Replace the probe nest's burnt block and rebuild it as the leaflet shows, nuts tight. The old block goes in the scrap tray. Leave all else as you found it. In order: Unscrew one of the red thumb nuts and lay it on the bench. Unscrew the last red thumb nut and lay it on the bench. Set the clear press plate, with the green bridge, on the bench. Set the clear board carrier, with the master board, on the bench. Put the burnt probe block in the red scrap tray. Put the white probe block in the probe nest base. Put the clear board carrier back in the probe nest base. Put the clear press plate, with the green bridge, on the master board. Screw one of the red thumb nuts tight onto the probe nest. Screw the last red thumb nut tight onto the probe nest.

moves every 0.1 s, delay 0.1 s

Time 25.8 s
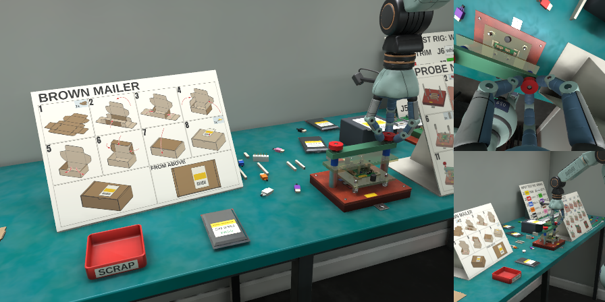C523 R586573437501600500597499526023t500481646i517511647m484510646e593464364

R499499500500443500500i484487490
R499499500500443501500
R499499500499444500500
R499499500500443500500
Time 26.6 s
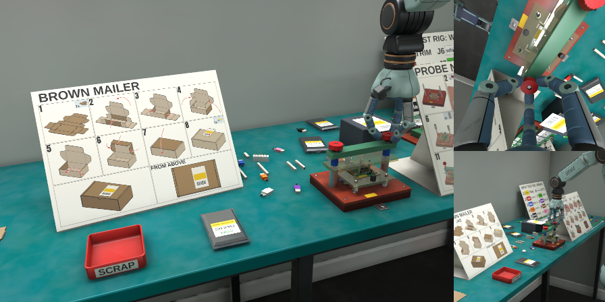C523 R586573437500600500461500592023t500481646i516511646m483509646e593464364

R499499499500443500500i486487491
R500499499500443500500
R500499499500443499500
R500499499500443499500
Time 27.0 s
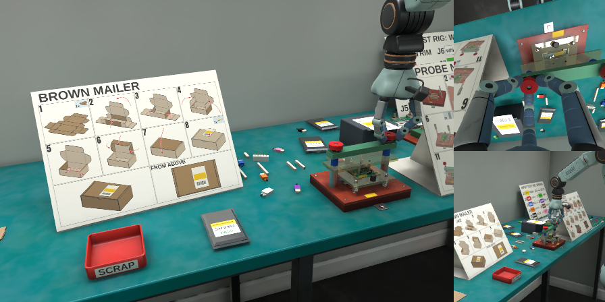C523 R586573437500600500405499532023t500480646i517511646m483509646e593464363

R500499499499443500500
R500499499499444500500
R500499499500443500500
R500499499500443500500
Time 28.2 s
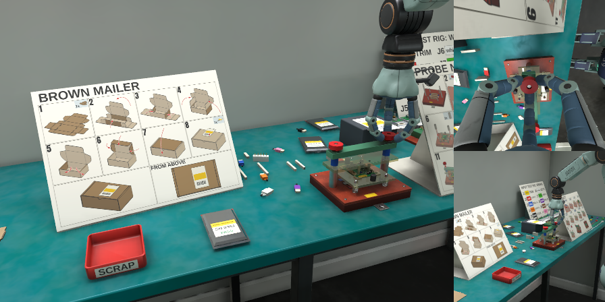C523 R585572437500600500469500405023t500480647i518510647m484510646e593464364

R501500500501501500500t500501500i499500500m500499500
R501500500501503500500t500498500i502501500m498501500
R500500500500504500500t500496500i503502500m497502500
R500500500500516500500t500496500i504502500m497502500
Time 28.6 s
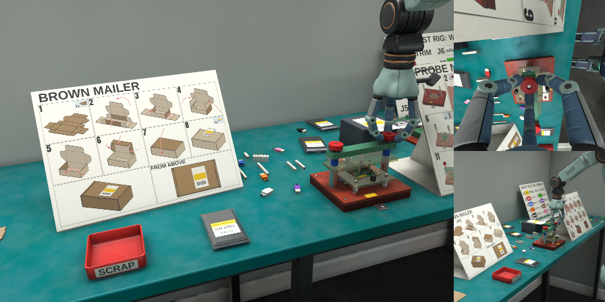C523 R586572437500600501466501406027t500478647i519511647m482511647e593464363

R500500500500537500500
R500500500500552501500t500499500m498501500
R500500500500557501500m498501500
R500500500500557500500
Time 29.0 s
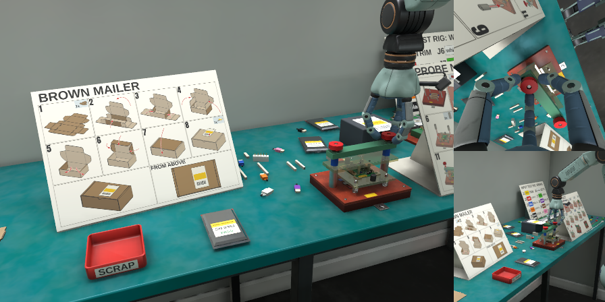C523 R585572437500600501420500440034t500475647i522513647m479512647e593464363

R500500500499557500500i500500499
R500500500499557500500
R500500500500557500500
R500500500500556500500
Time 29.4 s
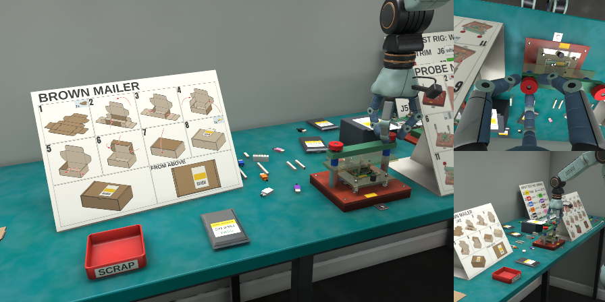C523 R586572437500600500402500521035t500475647i522513646m478513647e593464364

R500500500500557500500
R500500500500556500500
R500500500500557500500
R500500500500557500500
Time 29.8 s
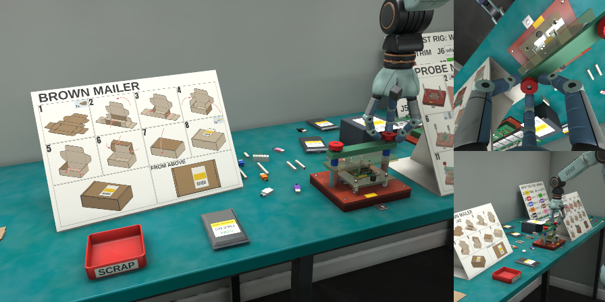C523 R586572437500600500451500587035t500475647i522513646m478513647e593464364

R500500500500557500500
R500500500500557500500
R500500500500557500500
R500500500501557500500
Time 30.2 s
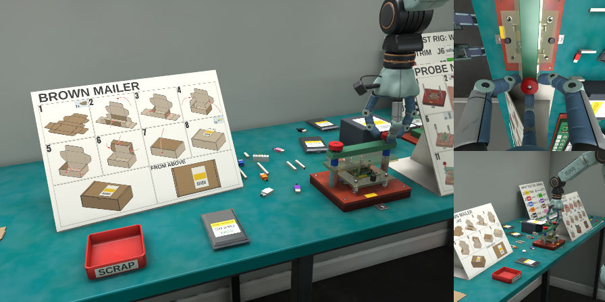C523 R586572437500600500534500594035t500475647i522513646m478513647e593464364

R500500500501556500500
R500500500500557501500
R500500500500556501500
R500500500500557500500
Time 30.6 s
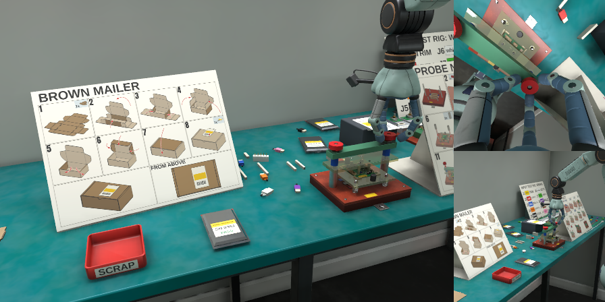C523 R586572437500600500593500537035t500475647i522513646m478513647e593464364

R500500500500557500500
R500500500500557500500
R500500500500557500500
R500500500500544500500
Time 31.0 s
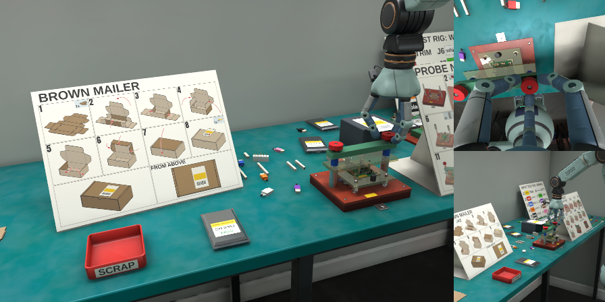C523 R586572437500600500589500454035t500475647i522513646m478513647e593464364

R500500500500521500500
hold
hold
Rt500505500i496498500m505497500
R500500500500498500500
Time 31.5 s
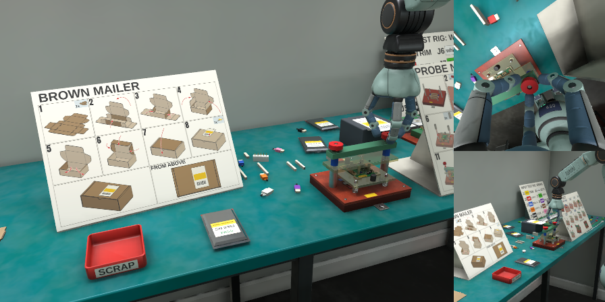C523 R586572437500600500572500430035t500475647i522513646m478513647e593464363

R500500500500496500500t500505500i496498500
R500500500500492500500t500501500i496498500m505497500
R500500499500474500500i496498500m501499499
R500500499500454500500t500504499i497498499m504498498
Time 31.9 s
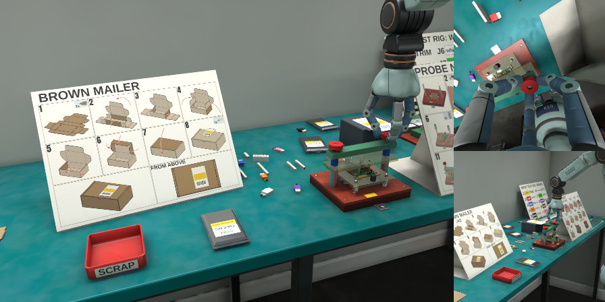C523 R585572437500600500576500435026t500479647i519511647m482510647e593464363

R500500500500445500500t500509496i492494495m510496495
R500500501500444500500t500514494i486489492m516493492
R500500501500443500500t500514494i485488491m518492491
R500500501500443500500t500513494
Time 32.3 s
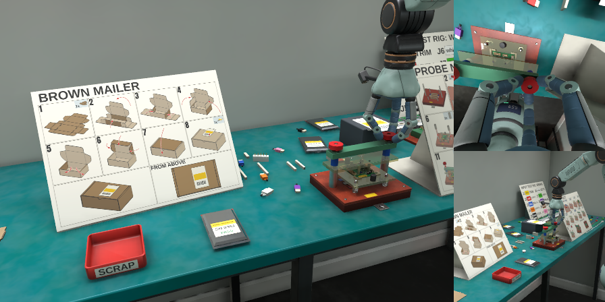C523 R586572437500600500600500505023t500481646i517512646m483509646e593464363

R500499501500443500500
R499499501500443500500i486488491m517493491
R499500501500444500500i486487491
R499500501500443500500
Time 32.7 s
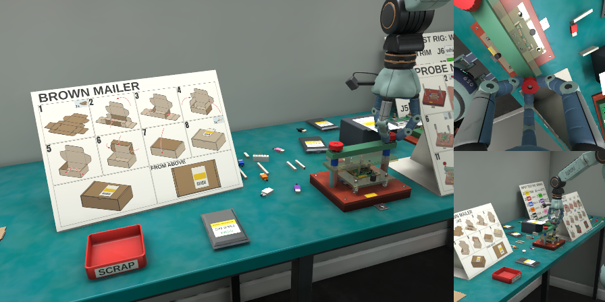C523 R586572437500600500562500579023t500482646i517512646m483509646e593464364

R499499501500443500500
R499499500500444500500m518494491
R498499500500443500500
R498499500500442500500
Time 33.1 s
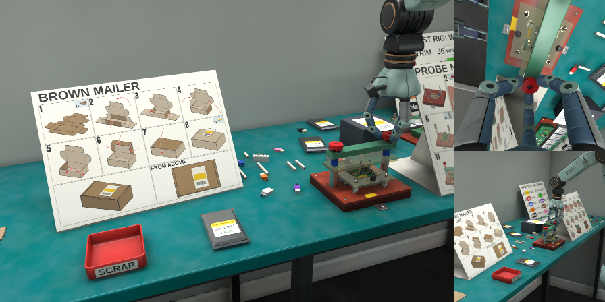C523 R586572437501600500482500598022t500481646i517511646m483509646e593464364

R498499500500443500500
R498499499500444500500
R499499499499443500500
R499499499499443500500i486487491m518495491
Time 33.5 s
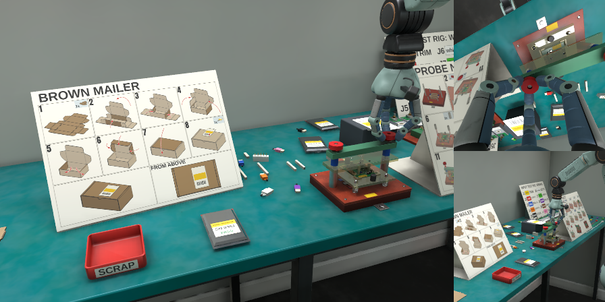C523 R586572437501600501414500551023t500481646i517511646m483509646e593464363

R499499498500444500500
R499499498500443500500
R499499498500443500500
R500499498499443500500
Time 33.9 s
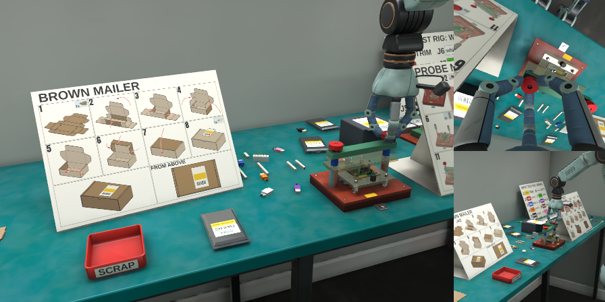C523 R586572438500600500405501469023t500481646i518510646m484509646e593464364

R500499498499443500500
R500499498500447500500
R501499498500467500500
R501499499500488500500
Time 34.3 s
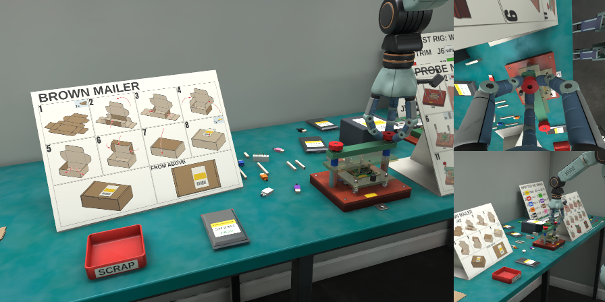C523 R585572437500600500459500409023t500481646i518510646m484510646e593464364

hold
hold
R501500499500502500500t500509496i488491494m513496495
R501500499500503500500t500503498i496497498m504499498
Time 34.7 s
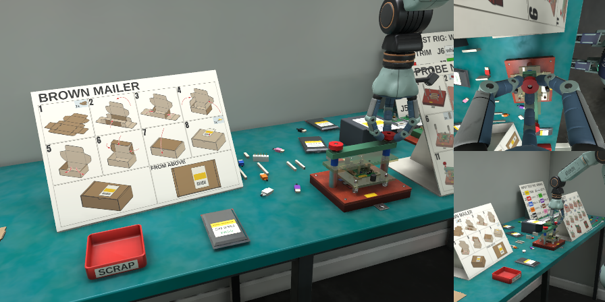C523 R585572437500600500469500405023t500481646i518510646m484510646e593464364

R501499499500504500500t500499500i501501500m499500500
R501499499500508500500t500497500i503502500m497502500
R501500499500527500500t500496500i504502500m497502500
R501500499500546500500
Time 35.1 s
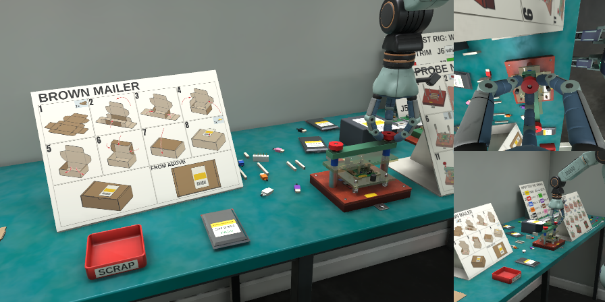C523 R585572437500600500463501407027t500479647i520511646m482511646e593464363

R500500500500555500500i501500500
R500500500500557500500t500499500m498501500
R500500500500557501500t500499500i499500500
R500500500500557501500
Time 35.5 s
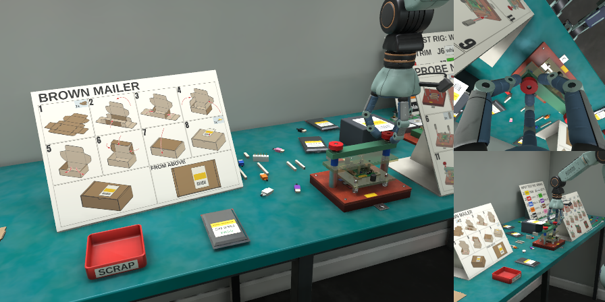C523 R586572437501600500409501458032t500476646i522512646m480512646e593464363

R500500500500556500500i500501500m499500500
R500500500500557500500m499500500
R500500500500557500500
R500500500500557500500
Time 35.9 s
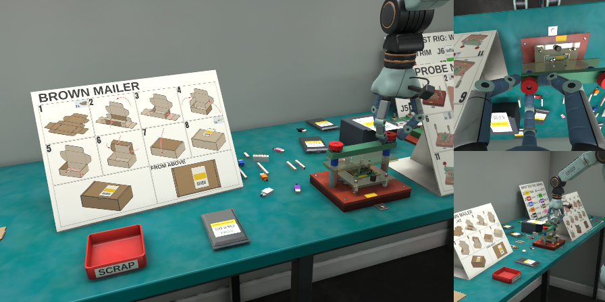C523 R586572437500600501409500541034t500475646i522513646m479513646e593464363

R500500500500556500500
R500500500500556501500
R500500500500557501500
R500500500500557500500
